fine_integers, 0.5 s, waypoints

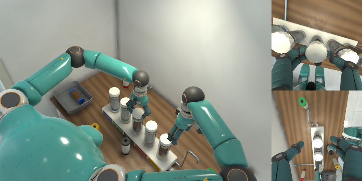R 399 -275 311, 1 1 -100, -98 20 -1, 69, tips 0 -44 145, 12 43 146, -12 43 146. L 447 -31 208, 0 0 -100, 1 -100 0, 46, tips 0 32 144, 12 -32 146, -12 -31 146. Base. Camera -143 -412 1128, 56 38 -73, 60 -80 4
39900,-27473,31089,-19843,24237,11,6940,0,-4372,14537,1151,4295,14615,-1152,4260,14648,44669,-3127,20808,-31383,-89,6,4639,0,3172,14450,1151,-3240,14637,-1152,-3114,14602,0,0,0

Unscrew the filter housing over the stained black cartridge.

39908,-27395,31092,-19847,24243,5,6987,0,-4394,14537,1151,4329,14616,-1152,4342,14644,44928,-2760,20975,-26253,-17315,-184,3188,0,-714,12747,1152,-29,13536,-1151,-106,13604,43,-23,5
